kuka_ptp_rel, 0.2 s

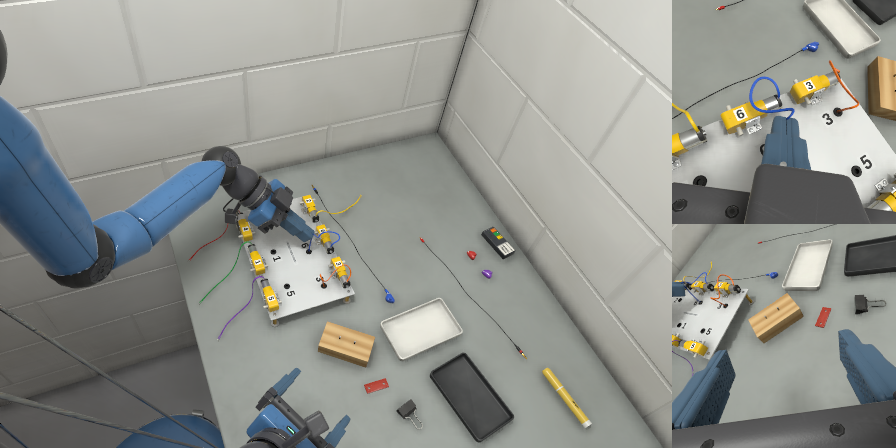R joints -21 -32 117 25 -32 164, 375 -49 163, 67 50 -55, 47 -86 -20, 94. L joints 36 -2 85 51 -73 -82, 491 305 95, 61 -48 -63, -59 -80 4, 0. Torso joints 830. Base. Camera 238 -298 983, 29 54 -79, 92 -38 8

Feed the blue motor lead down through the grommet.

L: PTP_REL {A1 0.14, A2 0.22, A3 -1.47, A4 0.67, A5 0.73, A6 -1.26}
